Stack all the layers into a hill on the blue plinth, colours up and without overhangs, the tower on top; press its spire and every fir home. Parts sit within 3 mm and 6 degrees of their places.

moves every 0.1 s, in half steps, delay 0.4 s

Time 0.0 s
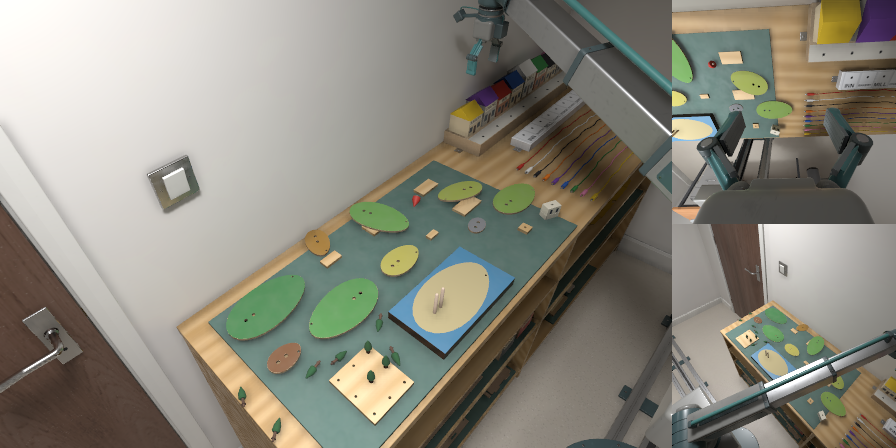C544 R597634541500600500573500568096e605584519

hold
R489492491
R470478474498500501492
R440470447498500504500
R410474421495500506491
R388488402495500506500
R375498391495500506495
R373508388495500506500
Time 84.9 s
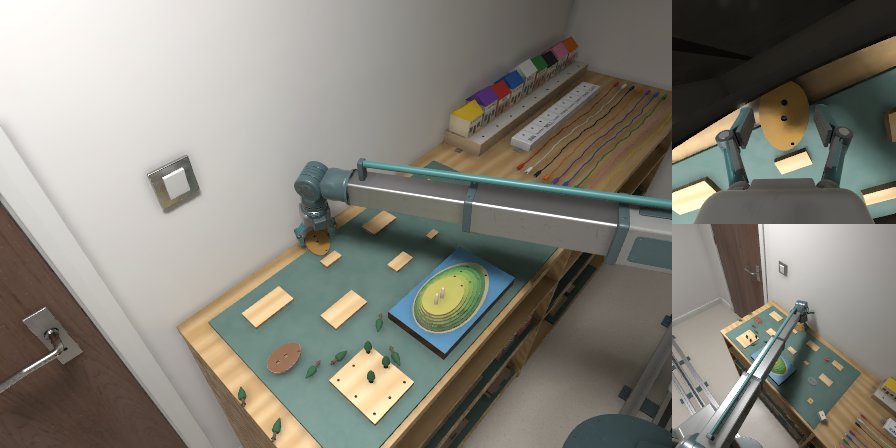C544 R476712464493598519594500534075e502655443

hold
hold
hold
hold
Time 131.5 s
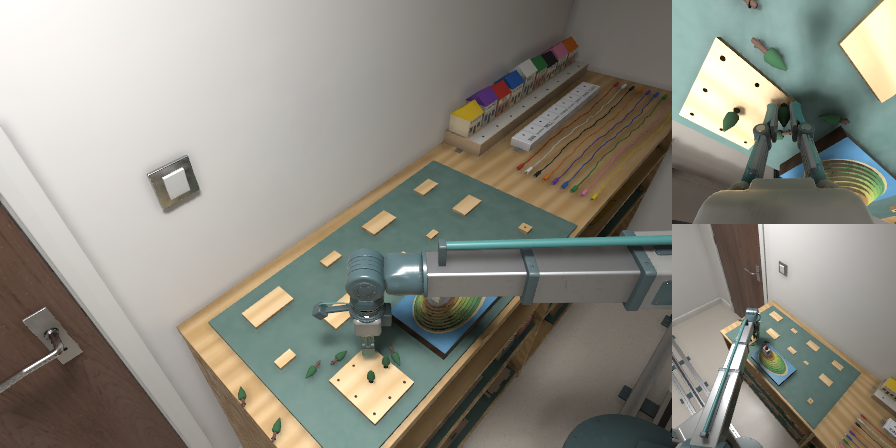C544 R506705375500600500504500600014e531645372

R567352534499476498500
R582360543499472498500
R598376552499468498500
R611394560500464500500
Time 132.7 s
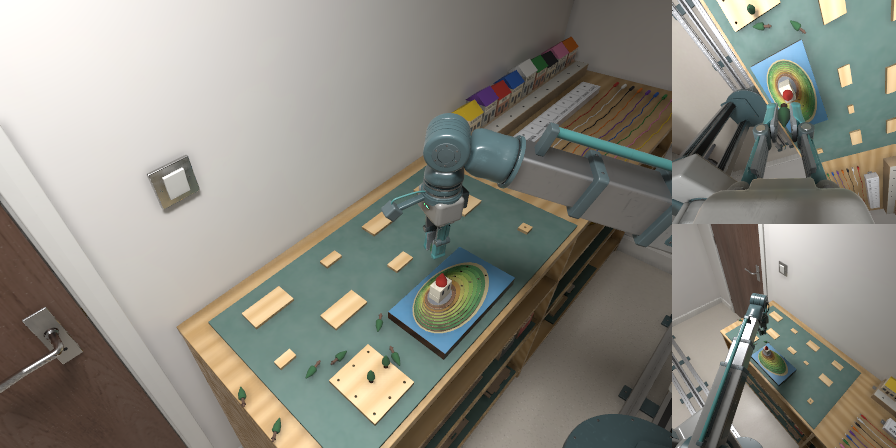C544 R545655395499600500462500593014e571607390

R508588504
R503544501
R500512500
hold
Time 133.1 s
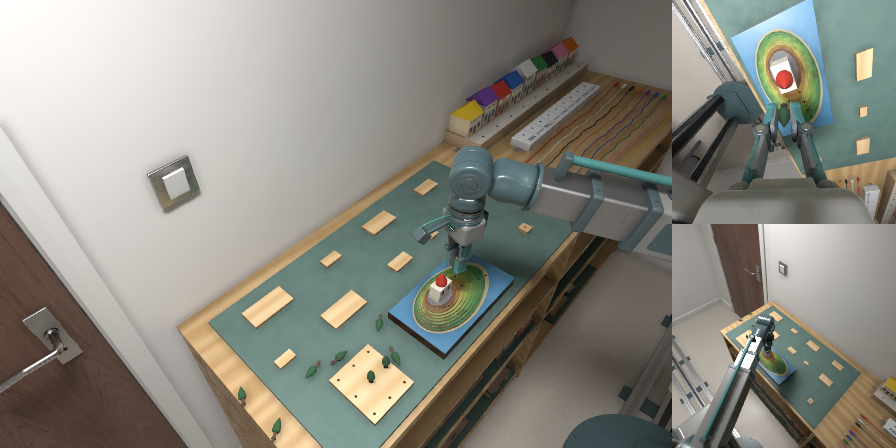C544 R554679400500600500458500591014e578627393

hold
R501506502
R501514502
R499520503
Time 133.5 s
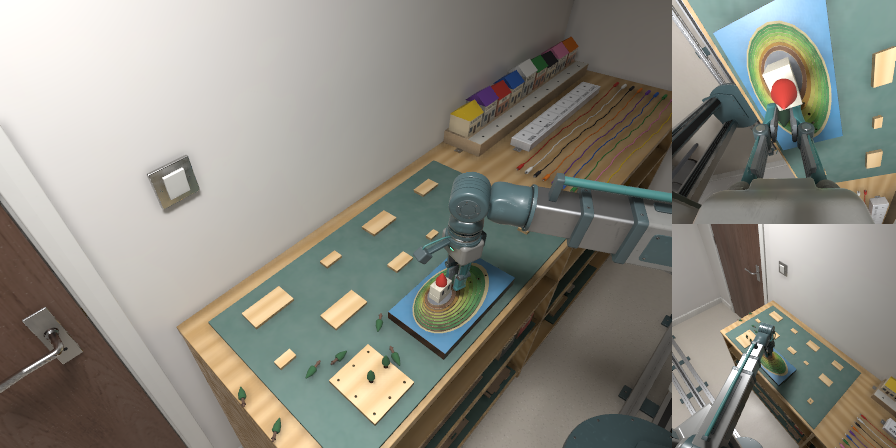C544 R555688401500600500458500591014e579632393

R499518503
R501512502
hold
R500502500
hold
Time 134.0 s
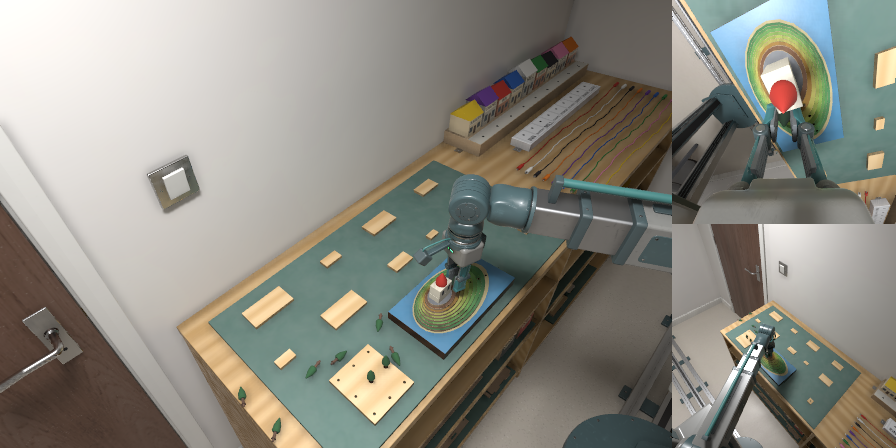C544 R555690401500600500458500591014e579634393

hold
R500508500
R500514500
R500518500
R500520500
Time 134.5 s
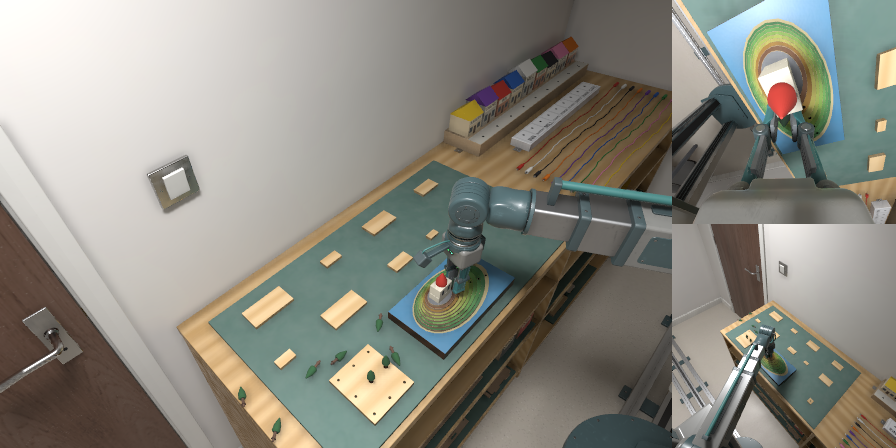C544 R555691401500600500458500591014e579635393

R500520500499500498500
hold
R500514500
R500506500
R500502500
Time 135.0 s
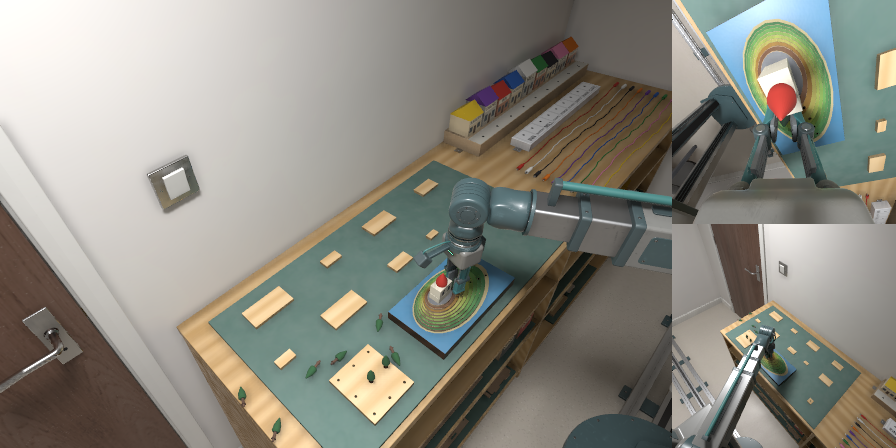C544 R555691401499600500458499591014e579635393

R500500500
hold
R500500500
hold
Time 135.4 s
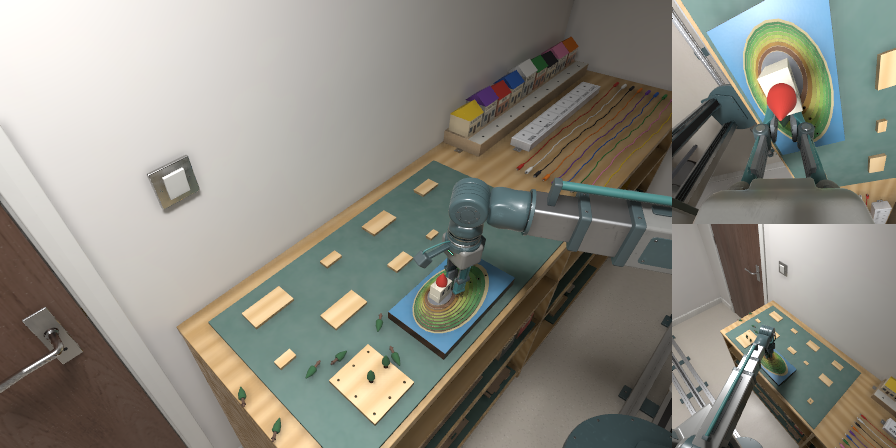C544 R555691401500600500458500591014e579635393

hold
R500498500
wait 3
R500498500
hold
R500498500
R500498500
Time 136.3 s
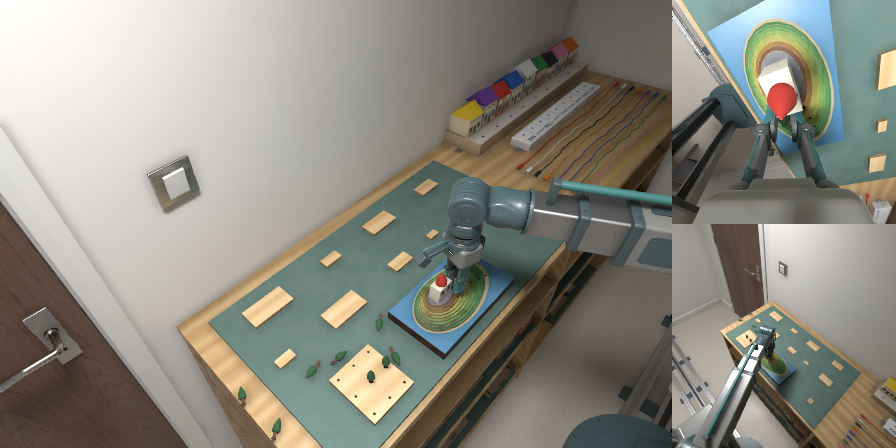C544 R555691401500600500458500591014e579635393

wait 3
R500500500500498500500
R498502501500496500500
hold
R500504500500498500510
R500502500500500500508
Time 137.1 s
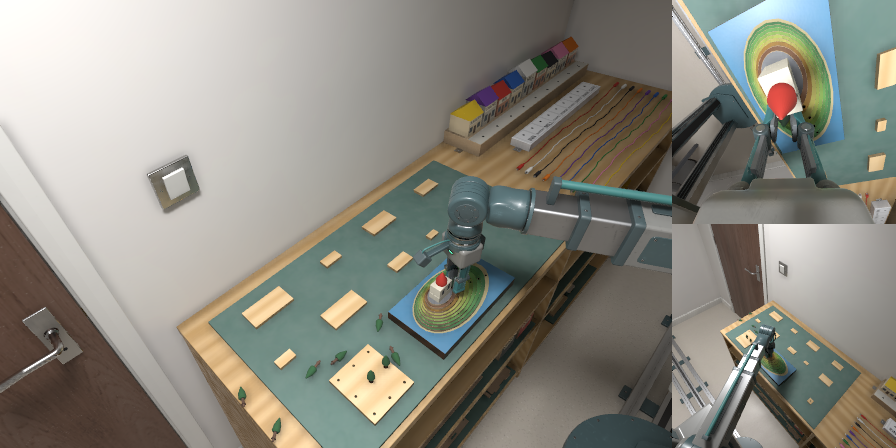C544 R555690401500600500458500591014e579634393

hold
R500500500
hold
hold
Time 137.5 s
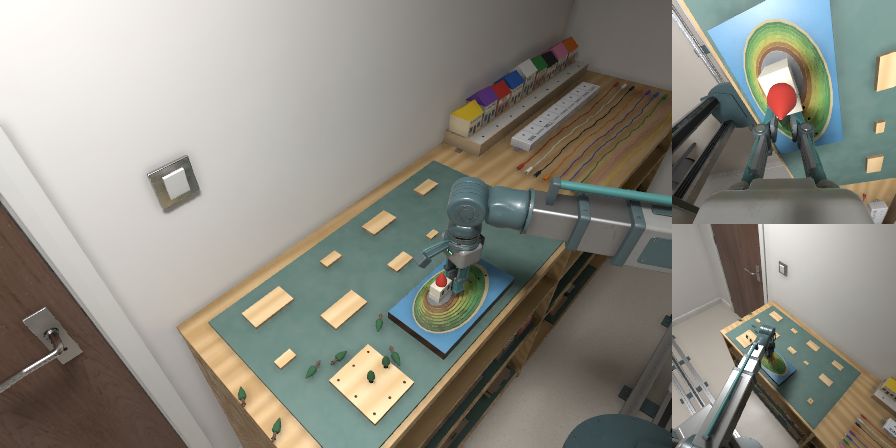C544 R555691401500600500457500590015e578635393

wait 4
R500474500
R496444498
R483408490500498500500
R463394477500496500504
R431408455500490500500
